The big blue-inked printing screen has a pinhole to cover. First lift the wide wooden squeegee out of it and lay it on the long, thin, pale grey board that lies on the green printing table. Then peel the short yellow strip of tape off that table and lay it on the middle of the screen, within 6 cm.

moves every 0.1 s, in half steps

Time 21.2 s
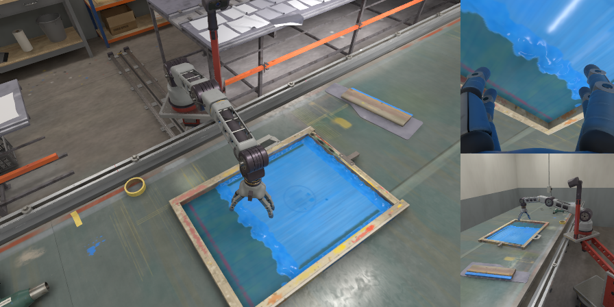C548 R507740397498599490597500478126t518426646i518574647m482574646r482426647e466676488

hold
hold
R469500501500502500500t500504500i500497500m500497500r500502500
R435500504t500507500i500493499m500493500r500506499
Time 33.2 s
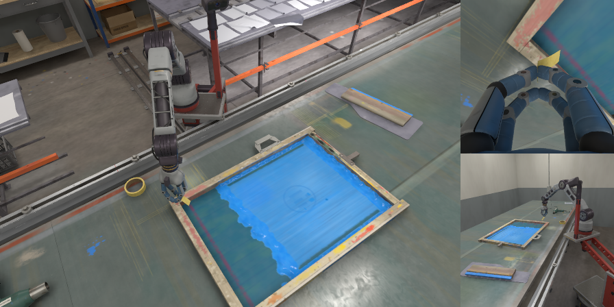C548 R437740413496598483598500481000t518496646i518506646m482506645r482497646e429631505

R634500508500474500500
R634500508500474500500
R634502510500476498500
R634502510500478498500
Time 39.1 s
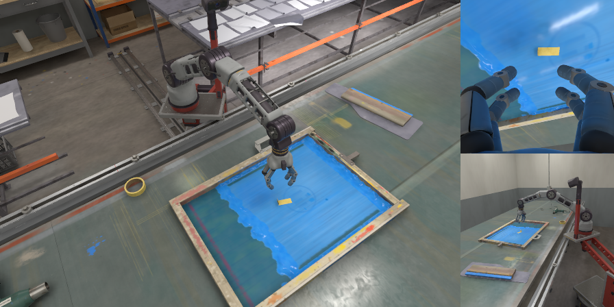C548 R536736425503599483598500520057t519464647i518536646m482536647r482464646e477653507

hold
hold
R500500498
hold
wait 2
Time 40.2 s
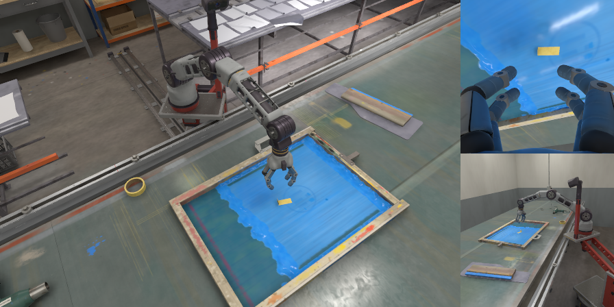C548 R536736424503599483598500520057t519464647i518536646m482536647r482464646e477653507

done
